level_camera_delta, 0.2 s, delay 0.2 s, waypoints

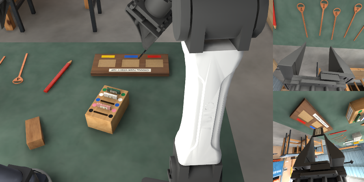R 23 408 580, -48 84 26, -49 -1 -87, 35. L -425 391 664, 0 100 1, -98 -1 18, 75. Camera 521, -2 71 70, 100 3 0

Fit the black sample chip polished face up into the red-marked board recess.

R520520525505470511499
